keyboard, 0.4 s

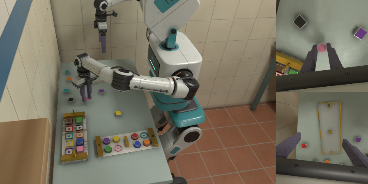R -185 813 1411, 0 100 0, 23 0 -97, 128. L -245 970 1081, -1 100 0, 69 1 73, 29. Base. Camera 1014, 3 64 76, 100 -5 0

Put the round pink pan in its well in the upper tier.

L> d51 r6 s81 q5 x8
